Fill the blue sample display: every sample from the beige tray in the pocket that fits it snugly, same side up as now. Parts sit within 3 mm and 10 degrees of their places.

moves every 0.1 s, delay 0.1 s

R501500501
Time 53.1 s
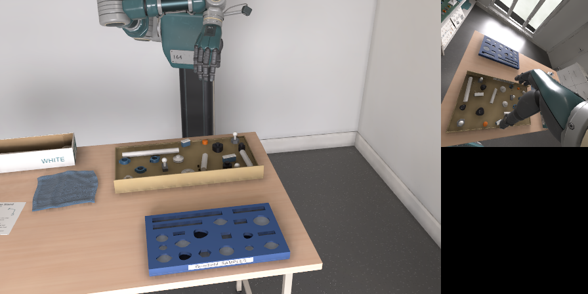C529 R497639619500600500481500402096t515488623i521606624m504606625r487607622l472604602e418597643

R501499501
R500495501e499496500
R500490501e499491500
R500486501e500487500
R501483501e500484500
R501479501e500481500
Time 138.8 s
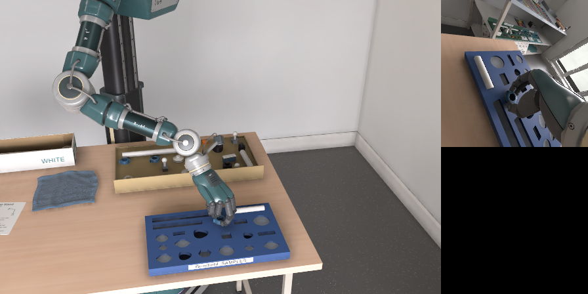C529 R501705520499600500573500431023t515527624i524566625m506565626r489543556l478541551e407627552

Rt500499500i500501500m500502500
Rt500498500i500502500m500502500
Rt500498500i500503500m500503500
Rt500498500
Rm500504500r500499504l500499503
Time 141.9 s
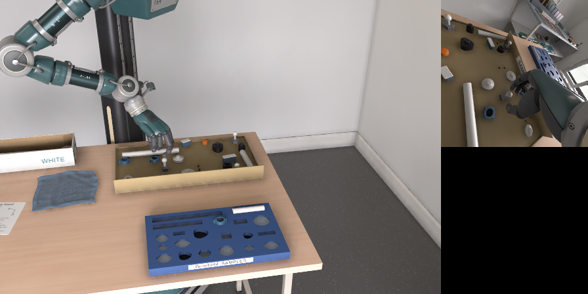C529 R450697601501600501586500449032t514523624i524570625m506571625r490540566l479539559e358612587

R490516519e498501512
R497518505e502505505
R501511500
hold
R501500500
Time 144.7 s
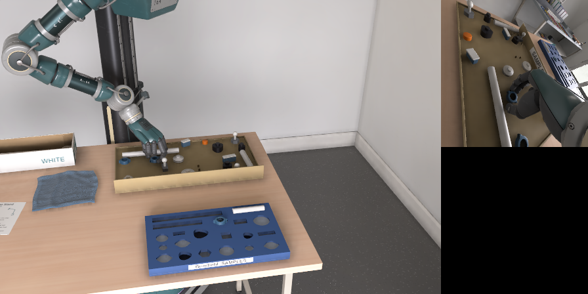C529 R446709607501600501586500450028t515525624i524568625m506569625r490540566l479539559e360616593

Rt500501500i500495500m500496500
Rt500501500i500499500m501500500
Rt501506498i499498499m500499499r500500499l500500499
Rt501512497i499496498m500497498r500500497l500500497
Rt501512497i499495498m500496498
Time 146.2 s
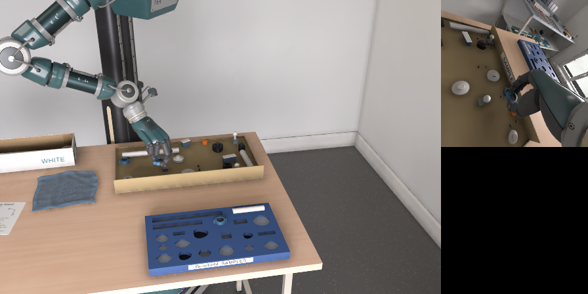C529 R455695577500600502581501441022t515528624i523565626m506567625r490541557l479540552e364609570

R518499440500509500500
R517499440500509500500
R517499440499508500500r499501499
R518499440499508500500
R518498440500508500500
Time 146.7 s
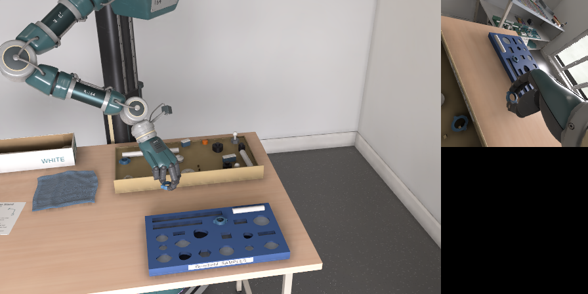C529 R465695541500600501570501428022t515528624i523565626m506566625r490542556l478541551e376608554

R517498440500508500500
R516500440499508500500e524502482
R516501442499507500500
R514505449499505500500
R511513460500504500500
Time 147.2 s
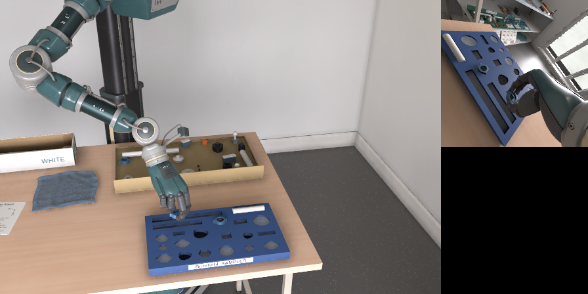C529 R475696508500600501559501419022t515528624i523565626m506566625r490542556l478541551e389610545

R507517474
R503518489499501500500
R501514499
R500507502
hold
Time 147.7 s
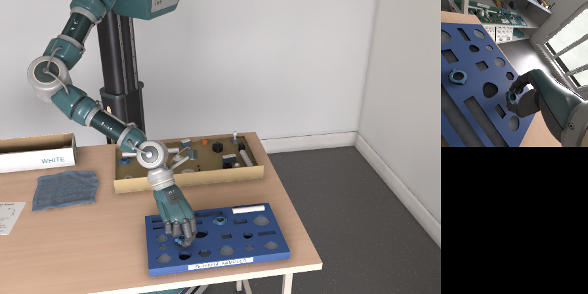C529 R478704498500600502557501418022t515528624i523565626m506566625r490542556l478541551e396616546

hold
hold
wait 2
R498498502
hold
hold
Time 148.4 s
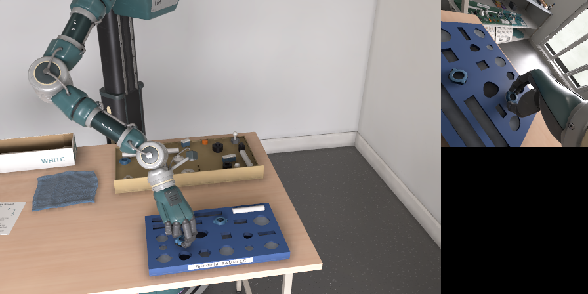C529 R477704498500600501557501418022t515528624i523565626m506566625r490542556l478541551e395616546

hold
hold
R500499502
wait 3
R500500502500501499500
hold
R500500501
hold
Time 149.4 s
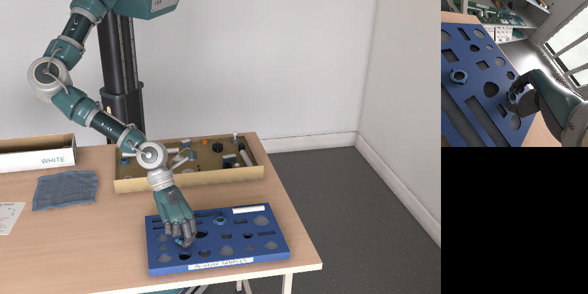C529 R478704499501600501556501417022t515528624i523565626m506566625r490542556l478541551e395616546

R500500501
R500501500
hold
hold
hold
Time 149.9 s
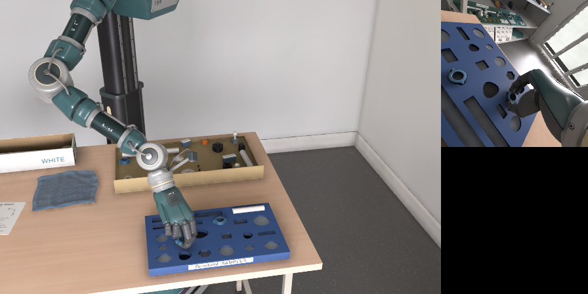C529 R478705498501600501556501417022t515528624i523565626m506566625r490542556l478541551e396617546

Rt501505499i500497499m500498499
Rt499500500i500499500m500499500
R499500501t500499500i500501500m500501500
Rt500499500i500502500m500502500
Rt500498500i500503500m500503500
Rt500497500i500503500m500503500
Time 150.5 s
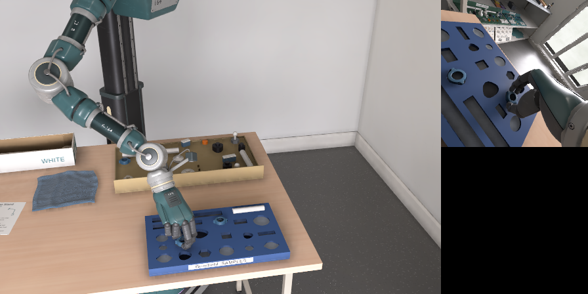C529 R478705498501600501556501417027t515526624i524567626m506569625r490542556l478541551e396617546

Rt500498500i500504500r500499501l500499501
Rr501497503l500499504
Rt500499500r500499506l500499503
Rr500499505l501499506
Rl501499504
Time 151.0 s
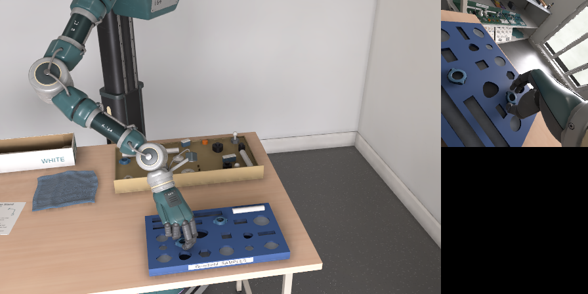C529 R478705498501600501556501417032t515524624i524571626m506571625r490540561l478540555e396617547

Ri500499500r500500502l501499504
Rr500500502
Rr500500502
Rr500500502
R499492504500501499500t500498500i500502500m500502500r500500502
R496481508500502500500
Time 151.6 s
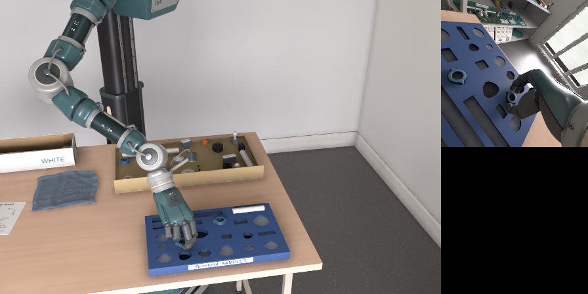C529 R478704499501600501555500417033t515523624i524571626m506571625r490540565l479539559e395616546

R488477520500505500500
R479481537500510500500
R471489550500514500500e469496518
R469496555500517500500
R468500556501519501500
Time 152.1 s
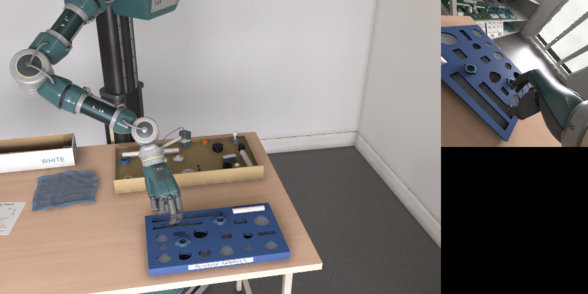C529 R466696518502600501538500407036t514521624i524572626m506573625r490540566l479539559e380613554

R468501556501521501500
R468501555500522501500e479512540
R467501556500522501500e481511542
R467502556500521501500e482509545
R467502556500521500500e483507548
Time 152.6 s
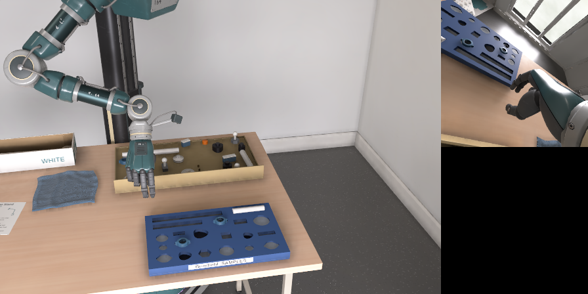C529 R448695547501600501499501400036t514521624i524572626m506573625r490540566l479539559e369619575

R468502556500520500500e484504548
R469502555501518501500e486500546
R472503549501514501500e488496541
R476505542500510501500e490494533
R483510529500507501500
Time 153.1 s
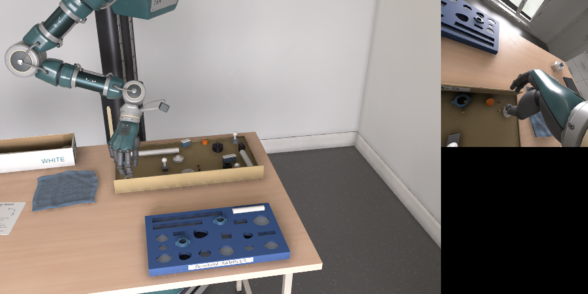C529 R432696573501600500470501405036t514521624i524572626m506573625r490540566l479539559e361618598

R492515515
R499514505500501500500
hold
hold
R501500501
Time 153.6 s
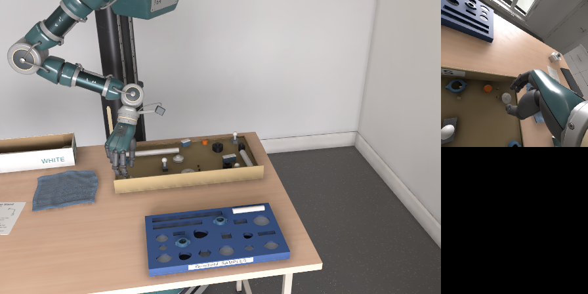C529 R429701577501600500467501405036t514521624i524572626m506573625r490540566l479539559e362619602

hold
hold
R501500500
R502501499
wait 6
R501506501
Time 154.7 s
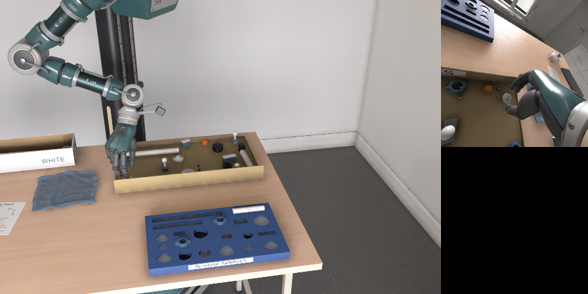C529 R430702577501600500467501405036t514521624i524572626m506573625r490540566l479539559e362619602

R501513500
R502515500
R501513500
R501510500
R501506500
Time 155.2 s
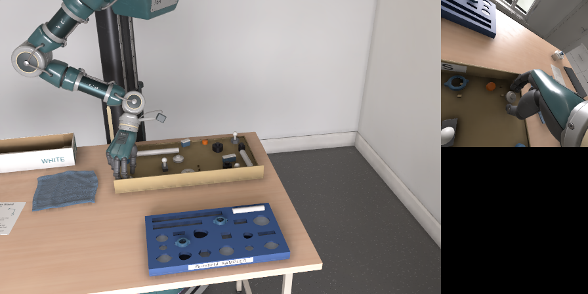C529 R430708577501600500467501405036t514521624i524572626m506573625r490540566l479539559e364622603

hold
R501500501
Re500500496
hold
hold
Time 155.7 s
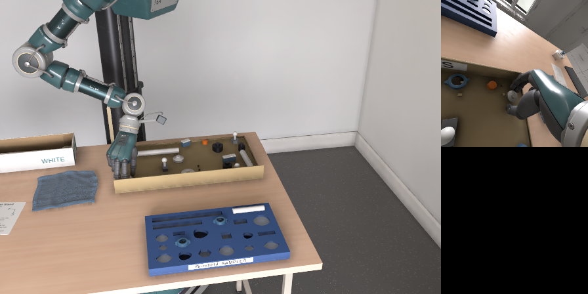C529 R430709577501600500467501405036t514521624i524572626m506573625r490540566l479539559e364622602

Rt501503500i500496500m500498500
Rt501505500i500494500m500495500
Ri500494500
Rt500504500i500493499m500495500
Rt500504500i500493499m500495500
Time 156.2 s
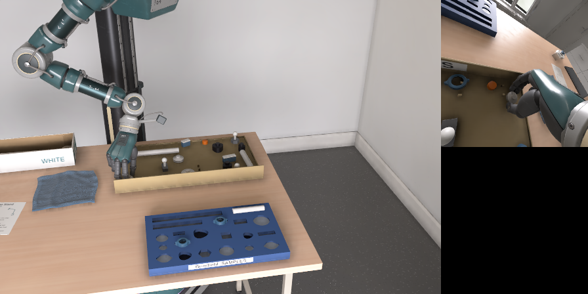C529 R430709577501600500467501405026t515526624i524566626m506568625r490540566l479539559e364622602

Rt500499500i500499500m500495500
Rt500503500i499499500m500499500
Rt501508498i499497499m500499499r500501498l500500499
R501498500t501510498r500500497l501500497
R501487500t500507498
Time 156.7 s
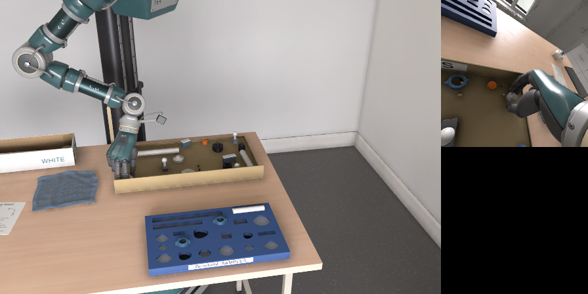C529 R430709577501600500467501405024t515527624i524565626m506567625r490540564l479539558e364622602

R502474498t500507499i500495499m500496499r500500497l501500497
R506468489500499500500r500500497
R512469475500497500500i499495499l500500498e498495478
R519479460500493501500t501509498r500501497l500501498e505500465
R525491449500491501500e511504459
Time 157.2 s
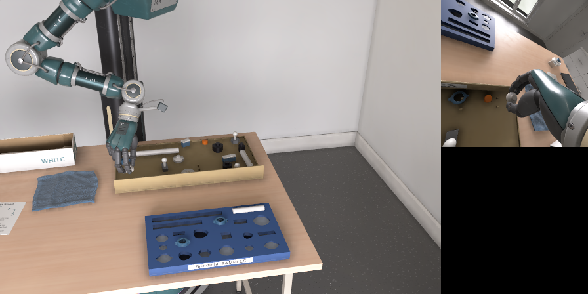C529 R434695567501600500472501404024t515526625i524564626m506566625r490540560l479539554e363619594

R528498444500489500500l500501498e515503458
R527499444500488500500t501509498i499495499m500496499r500501498e515500458
R527499444499487500500t501510498l500501498e515497458
R527499444499487500500m500495498e516495459
R526498444500487500500r499501499e517493461
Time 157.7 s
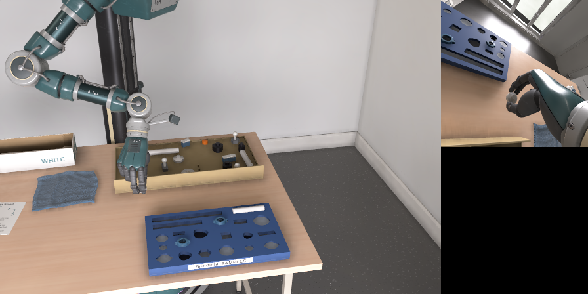C529 R449695536500600501495501400023t515527625i524564626m506566626r490541557l478541552e372620572

R526498445500488500500t501509498r499501499l500501499e518492464
R525500446500488499500
R524504449500490499500
R519511458499492500500
R514517470499494500500
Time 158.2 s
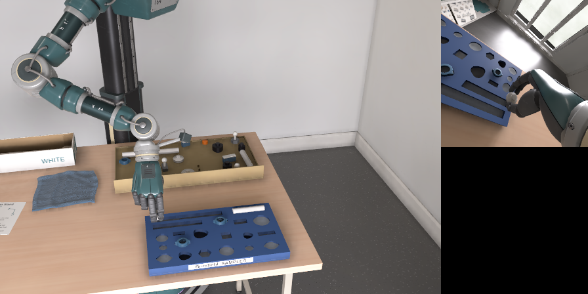C529 R462697508500600501515501401023t515526625i524564626m507566625r490542556l478542551e384619556

R508519485
R503518496500499499500
R500512502
hold
R499500502499500500500
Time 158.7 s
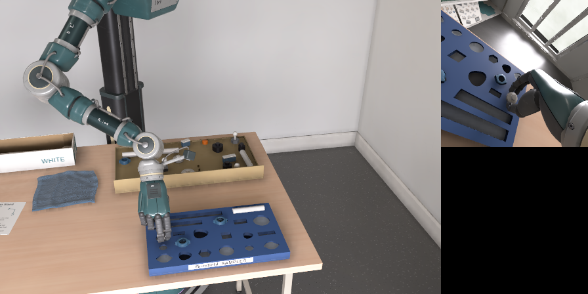C529 R464704504501600501518501402023t515526625i524564626m507566625r490542556l478542551e389622557

hold
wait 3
R499499502
hold
hold
hold
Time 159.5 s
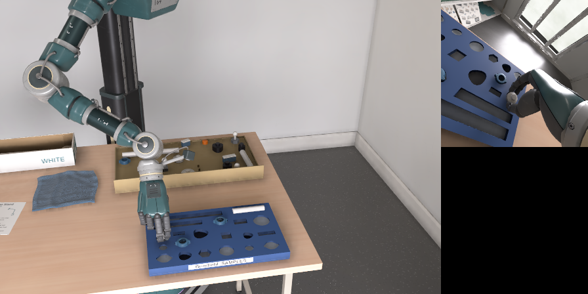C529 R464704504501600501518501402023t515526625i524564626m507566625r490542556l478542551e388622557

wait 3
R500499499
R500499498501500500500
R500500499
R500500500
R500500501
R499500501
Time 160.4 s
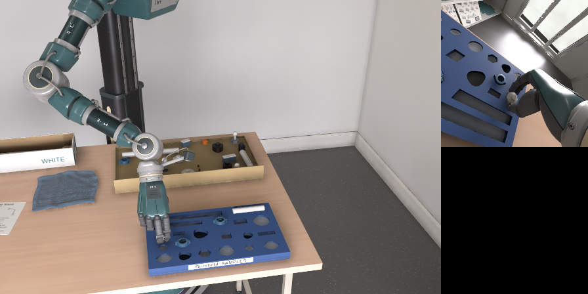C529 R464704503500600502518502402023t515526625i524564626m507566625r490542556l478542551e389622556

R499501501
hold
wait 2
Rt500505499i500497499m500498499
Rt499500500i500499500m500499500
Rt500499500i500501500m500501500
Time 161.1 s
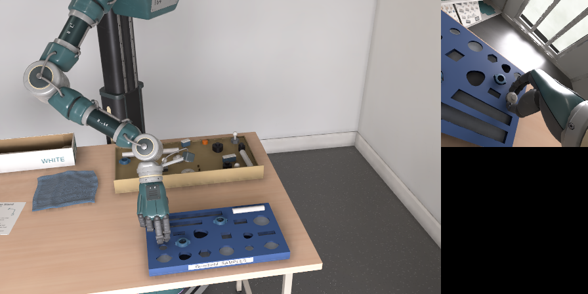C529 R464705503501600502518502402024t515526625i524564626m507566625r490542556l478542551e389622556

Rt500499500i500502500m500502500
Rt501498500i500503500m500503500
Rt500498500i500504500m500503500
Rt500497500i500508500m500503500r500500502l501498502
Rt500499500i500508500r500498506l500499502
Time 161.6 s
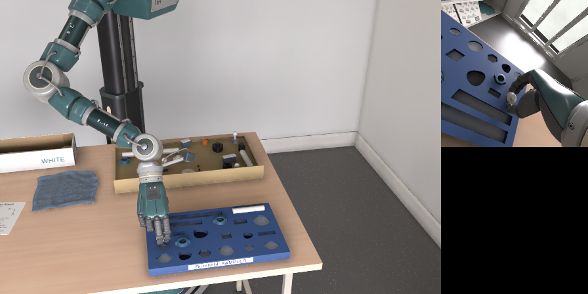C529 R464705503501600502518502402030t515523625i524567626m507569625r490542556l478542551e389622556

Rl501498506
Ri500503499r500499503l500500504
Rr500500502l500499502
Ri500498500r500500502l500500502
Ri500497500
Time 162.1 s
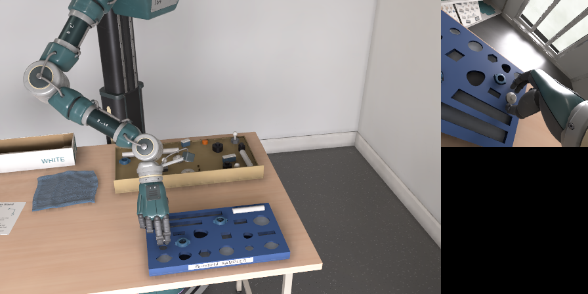C529 R464705503501600502518502402035t515522625i524574625m507571625r490540563l478540556e389622556

Rr500500502
Rr500500502l500500501
R500493503t500496499i500504500m500505500
R500481508500499500500l501500501e490489494
R500476522499497500500t500496500e484486496
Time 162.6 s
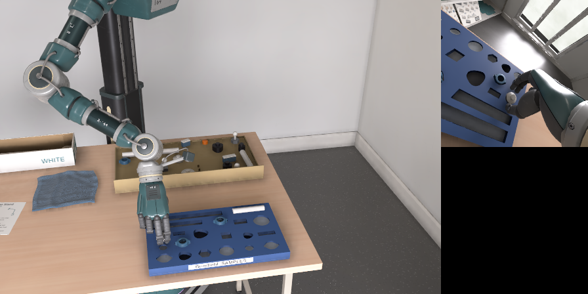C529 R464703504501600502518502402038t515521624i524574625m507573625r490540565l478540558e387620555

R501481541499495500500
R501489556500493500500l500499501
R502495562500492500500
R502499563500491500500e487502517
R502501564500490500500e488503517
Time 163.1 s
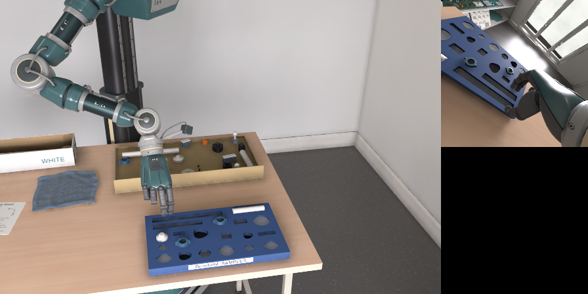C529 R464695528501600501529500404043t515517625i524576625m507576625r490540566l479539560e378619562

R502501563501489500500e489504519
R502501563501489500500e491506520
R502500563500489500500e493507521
R502501563500490500500e494508523
R502501563500490500500e495508525
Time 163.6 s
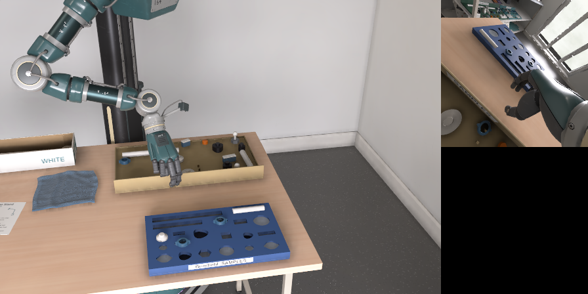C529 R465695562501600501547500412043t515517625i524576625m507576625r490540566l478539560e374623574

R502501563500490500500e496509526
R502501562500490500500
R502501561500491500500
R502503555500493500500
R501507546500495500500e502507523
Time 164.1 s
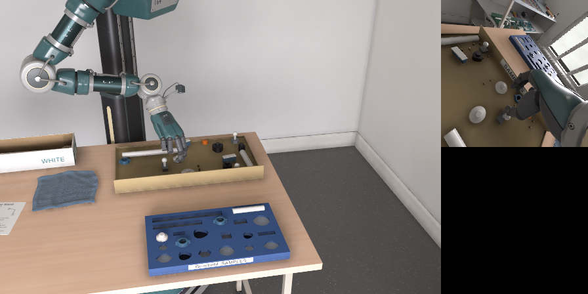C529 R466696595501600501562500421043t515517625i524576625m507576625r490540566l478539560e373628591

R501511533500496500500
R501514520
R501512510501499500500
R501506504
hold
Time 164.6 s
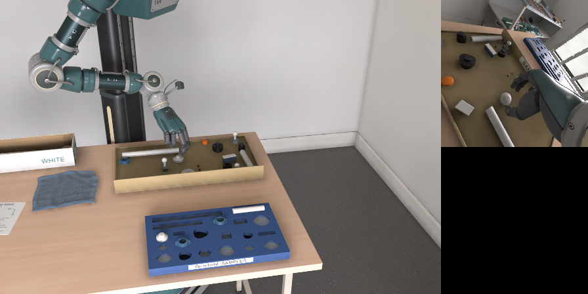C529 R466701608501600501566500425043t515517625i524576625m507576625r490540566l478539560e374630596

hold
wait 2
R501501499
R502501499
hold
hold
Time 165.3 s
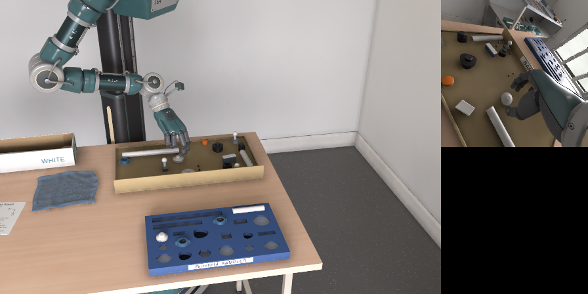C529 R466701608501600501566500425043t515517625i524576625m507576625r490540566l478539560e375631596

hold
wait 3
R500507501
R500513501
R501515500
R501514500
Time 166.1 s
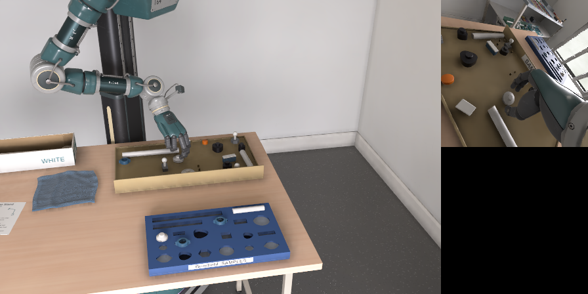C529 R466706608501600501566500425043t515517625i524576625m507576625r490540566l478539560e375631596

R500511501
R500506501
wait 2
R501500500
hold
Rt500504500i500498500m500497500
Rt500506500i500496500m500495500
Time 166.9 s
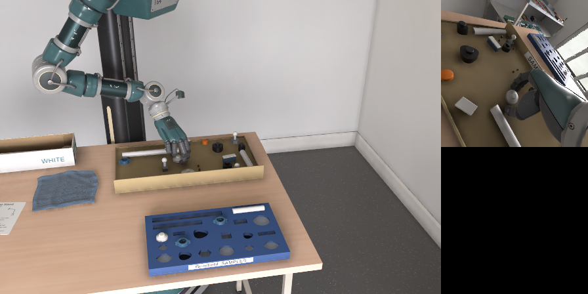C529 R466709608501600501566500425043t515518625i524576625m507576625r490540566l478539560e376632597

Rt500506500i500496500m500495500
Rt500505500i500496500m500495500
Rt500505500i500496500m500495500
Rt500500499i500496501m499500500
Ri500496500
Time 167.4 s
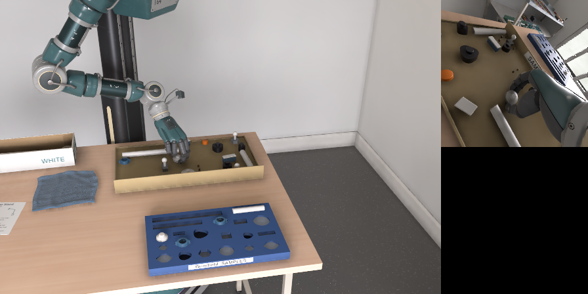C529 R466709608501600501566500425031t515523625i524570625m507570626r490540566l478539560e376632597

Rt500506499i500499500m500497499l500500499
Rt501511499i499499499m500495499r500500497l501500498
Rt501508499i499500499m500496499l501500497
R501498501i499498499r500500497
R501487499m500496499r500500497l501500497
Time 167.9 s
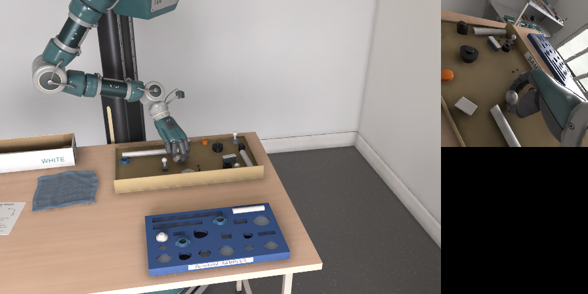C529 R466709608501600501566500425030t516525625i523570625m506570626r490540563l479539557e376632597

R503476495t500507499e496496492
R508472479500501501500r500501497l500501498e499496483
R513474462500502501500i500497500e503498475
R518483450500503500500r500501498l500501499e508499470
R520493445500504500500t499507498m500495498r500501498l500501498e512500468
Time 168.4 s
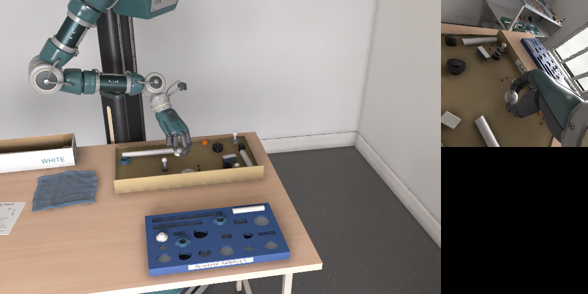C529 R470697596500600501564501423030t516525625i524570625m506570626r490541560l479540554e377631587

R520497443500504500500e515500469
R520499443500504500500t499508498i500496499r500501499e515499470
R520499443499504500500r500501499l500501499e516499472
R519499443499505500500t500509498e517498473
R519499444500505500500t501509498i499497499m500495499r500501499
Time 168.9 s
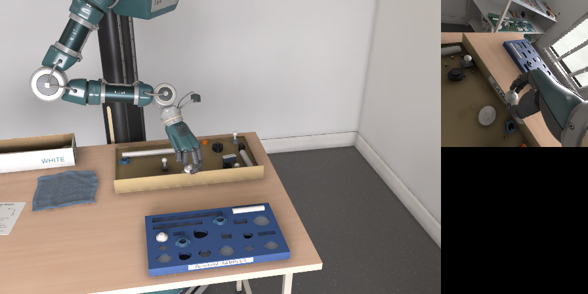C529 R480696565500600501558501419030t515525624i524569625m506570625r490542558l478541552e386630572

R519499444500504500500l500500499
R519499443499504500500r499501499
R519499443499505500500
R519498444500505500500
R519498444500504499500e525496478
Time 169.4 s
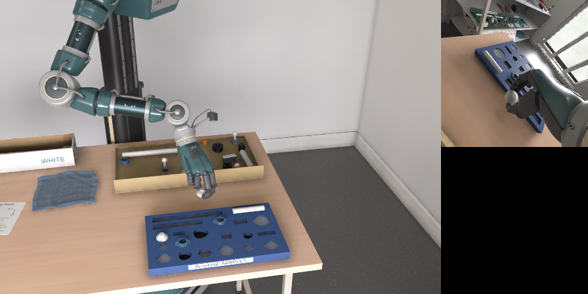C529 R491696534500600501551501414030t515525624i524570625m506570626r490543556l478541551e398630560

R518498443499504499500e527495479
R518499444499504500500e530496482
R518500446500504500500
R517502450499503500500
R514507458499502500500
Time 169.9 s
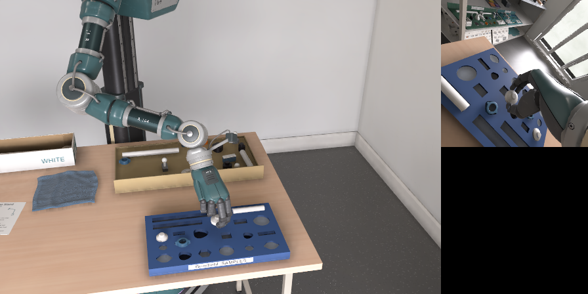C529 R502697503500600502545502411030t515525624i524570625m506570626r489543556l478541551e415628551

R510512469
R505516483499501499500
R502516495
R500510501
hold
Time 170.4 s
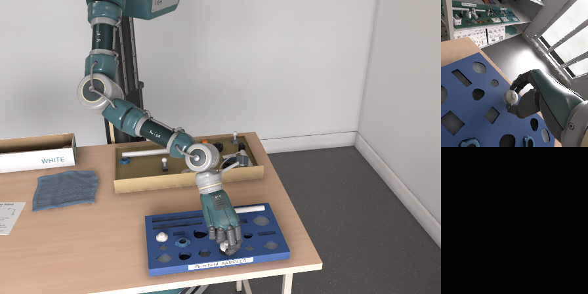C529 R506704491500600501543501410030t515525624i524570625m506570626r489543556l478541551e425629551

R499500502
hold
hold
hold
R499498502
hold
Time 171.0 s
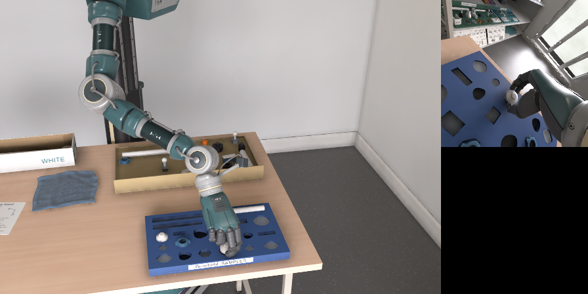C529 R506704492501600501543501410030t515525624i524570625m506570626r489543556l478541551e425629551

R499498502
hold
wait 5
R500500501
R500500501499500501500
R500500501
